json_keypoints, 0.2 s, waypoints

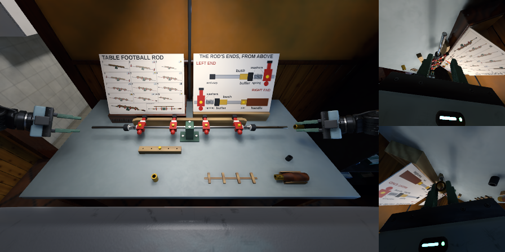R 514 -511 1003, 43 70 -56, -80 1 -60, 21. L 493 484 1041, 42 -71 -57, 81 0 59, 44. Base. Head 0 46. Camera 112 0 1430, 69 0 -72, 0 -100 0
{"right": {"points": [461.9, -595.7, 1071.0, 530.1, -511.5, 1015.7, 497.9, -511.2, 991.2]}, "left": {"points": [443.3, 569.0, 1109.4, 519.3, 484.0, 1060.3, 467.6, 483.8, 1022.4]}, "base": [0.0, 0.0, 0.000], "head": [-0.001, 0.807]}

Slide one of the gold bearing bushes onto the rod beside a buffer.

{"right": {"points": [461.8, -595.7, 1071.5, 521.8, -511.3, 1009.9, 505.9, -511.2, 997.8]}, "left": {"points": [443.3, 569.5, 1108.8, 519.2, 484.1, 1060.2, 467.5, 483.7, 1022.3]}, "base": [-0.7, 0.4, 0.000]}
